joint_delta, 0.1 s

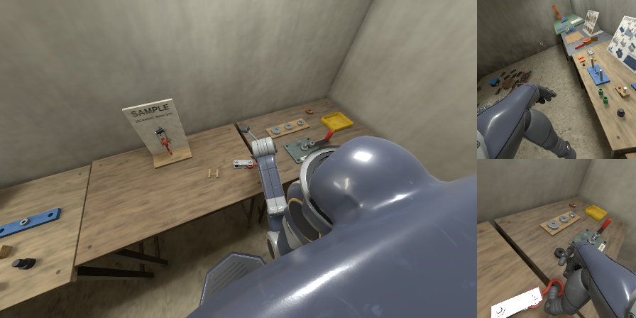R joints 12 3 12 111 -21 -77 61, 426 -410 939, 35 7 -93, 17 -99 -1, 26, tips 16 18 106, 17 76 108, 6 43 74, -10 40 66, -22 39 59. L joints 99 103 -65 119 68 -107 107, 341 480 1231, 25 8 -97, -3 -100 -9, 96, tips 15 12 123, 21 -106 124, 4 -106 125, -13 -107 122, -28 -104 102. Torso joints 670. Base. Head -36 53. Camera 92 -43 1523, 49 -36 -80, -59 -81 0

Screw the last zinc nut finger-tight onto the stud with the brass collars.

R535474532536599556427501t500500500i500501500m500500500r500500500l500501500 L500500500500500500500500 B500500500
